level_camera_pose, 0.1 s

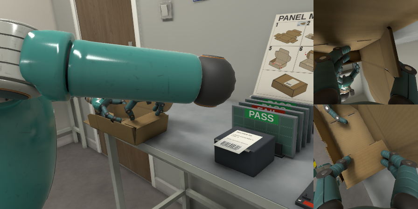R -71 303 852, -12 84 53, 94 -7 32, 71, tips 0 -44 146, 12 43 146, -12 44 146. L -171 358 1014, 83 46 -33, 46 -22 86, 76, tips 0 48 145, 12 -43 147, -12 -47 147. Base. Camera 1192, -3 31 95, 100 9 0
R482576463488584553594493532071t500500500i500500500m500500500 L457589503583546467546478586076t500500500i500500500m500500500 B500500500

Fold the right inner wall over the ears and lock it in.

R481578464486585550589489544069m500495502 L456594504581548467548476585079t500496500i500482499
